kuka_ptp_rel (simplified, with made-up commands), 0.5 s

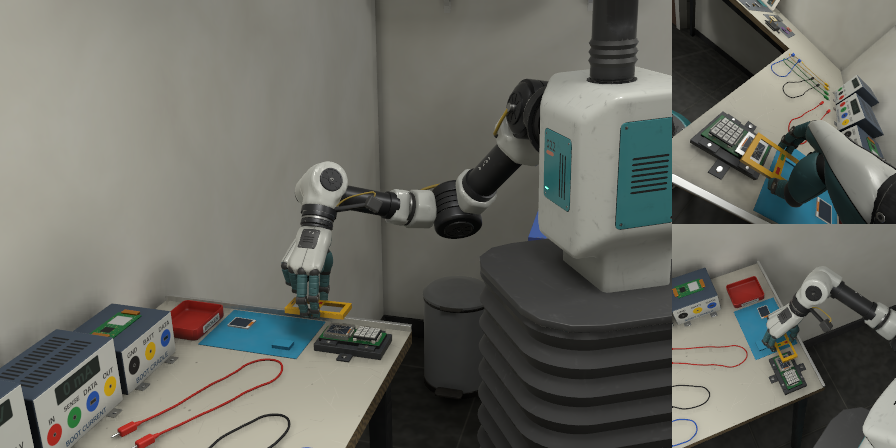R joints 12 41 101 -108 85 132, 412 -236 926, 0 0 -100, 52 86 0, 41, tips 17 20 124, 25 76 125, 8 76 125, -10 43 56, -22 42 51. Torso joints 366. Base. Camera 588 1026 1545, -16 -93 -34, -98 19 -5

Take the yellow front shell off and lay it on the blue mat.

PTP_REL {A1 5.52, A2 -2.99, A3 -15.68, A4 -1.78, A5 -0.44, A6 -12.03}
GRIP(26.5)
